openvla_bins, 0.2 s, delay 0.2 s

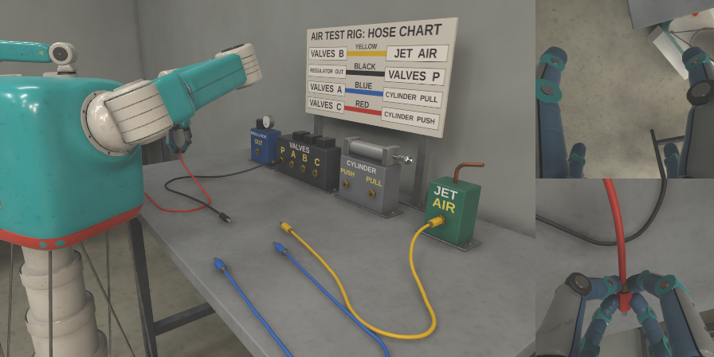R -278 -93 1224, -1 90 44, -81 -27 53, 13, tips 0 -12 121, 11 0 121, 0 15 123, -16 0 122. L -629 -183 1262, 1 95 31, 90 13 -42, 126, tips 0 73 123, 73 0 123, 0 -73 123, -73 0 123. Base. Camera 385, -1 -95 -31

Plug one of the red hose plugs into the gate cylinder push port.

161 136 104 129 152 136 0 128 128 128 128 128 127 128 128 127 129 128 127 128 128 128 128 128 128 255 128 128 128 128 128 128 128 128 128 128 128 128 128 128 128
